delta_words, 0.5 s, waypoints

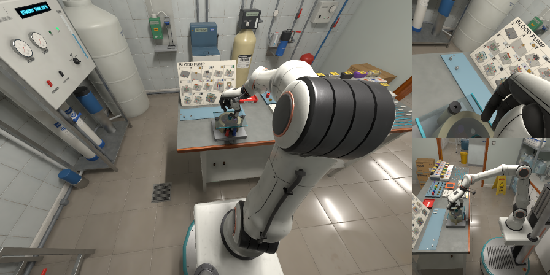R 129 533 619, 2 100 1, -57 0 82, 15, tips 24 41 155, 24 93 156, 9 62 105, -14 58 93, -30 56 84. Base. Camera 671, 0 77 64, 100 0 0

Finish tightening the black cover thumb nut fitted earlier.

R left 46 near 2 tipnear 1 ccw 32 tipleft 1 open 1t500500500i500500500m500500500r500500500l500500500 B500500500
